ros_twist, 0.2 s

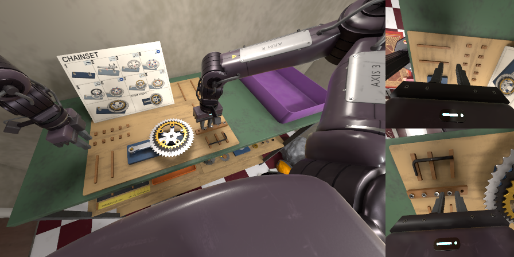R 433 -196 901, 0 0 -100, 0 100 0, 24. L 464 268 970, 0 0 -100, 100 0 0, 30. Base. Camera 123 -23 1388, 53 -19 -83, -33 -94 0

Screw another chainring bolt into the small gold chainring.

right_twist: {linear: {x: 0.000, y: -0.001, z: -0.054}, angular: {x: 0.02, y: 0.00, z: 0.00}}
right_gripper: {position: 0.024}
left_twist: {linear: {x: 0.000, y: 0.000, z: 0.000}, angular: {x: 0.00, y: 0.00, z: 0.00}}
left_gripper: {position: 0.030}
cmd_vel: {linear: {x: 0.000, y: 0.000}, angular: {z: 0.00}}
